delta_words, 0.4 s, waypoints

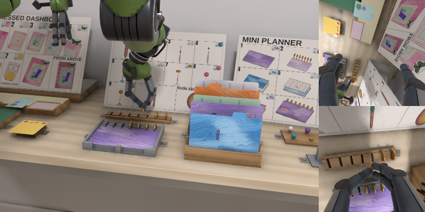R -43 367 995, 17 98 6, 97 -16 -18, 0, tips 0 -8 144, 12 7 146, -12 7 147. L -318 188 1128, 8 100 -3, -5 3 100, 126, tips 0 75 145, 12 -74 147, -12 -74 147. Base. Camera 434, 1 35 94, 100 -3 0

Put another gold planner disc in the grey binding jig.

R left 57 down 3 near 73 tipaway 0 open 1t500526484i500478487m500476487 L right 0 tipaway 0 B500500500
